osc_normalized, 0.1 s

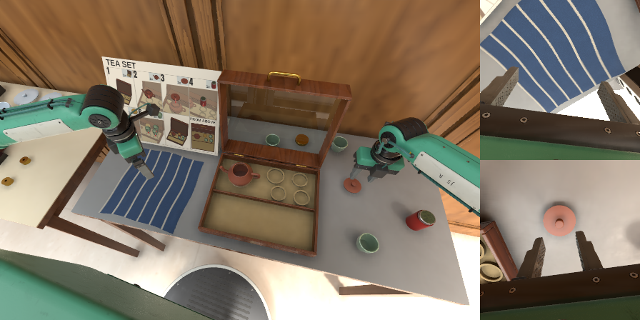R 613 -354 880, -1 0 -100, 11 -99 0, 43. L 420 282 964, -1 -1 -100, -67 -74 1, 110. Base. Camera 193 -109 1507, 49 19 -85, 32 -95 -2

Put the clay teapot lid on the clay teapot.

[0.002, 0.001, -0.025, 0.000, 0.000, 0.000, 0.22, 0.000, 0.000, 0.000, 0.000, 0.000, 0.000, -1.00, 0.000, 0.000, 0.000]
